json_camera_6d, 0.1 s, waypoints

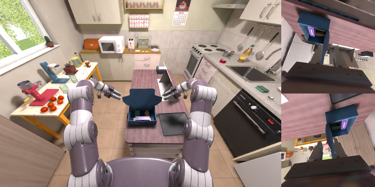R 205 28 788, -74 45 51, -8 69 -72, 38. L -179 26 792, 73 45 52, -9 -68 73, 37. Base. Camera 1647, 0 -72 -69
{"right": {"position": [0.205, 0.028, 0.788], "rotation": [0.673, 0.572, 0.470, -0.083, 0.689, -0.720], "gripper": 0.038}, "left": {"position": [-0.179, 0.026, 0.792], "rotation": [-0.680, 0.574, 0.456, -0.090, -0.682, 0.726], "gripper": 0.037}, "base": [0.000, 0.000, 0.000]}

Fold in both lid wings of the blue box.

{"right": {"position": [0.185, 0.039, 0.807], "rotation": [0.676, 0.566, 0.472, -0.086, 0.697, -0.712], "gripper": 0.024}, "left": {"position": [-0.155, 0.039, 0.806], "rotation": [-0.681, 0.575, 0.453, -0.094, -0.682, 0.725], "gripper": 0.024}, "base": [0.000, 0.000, 0.001]}
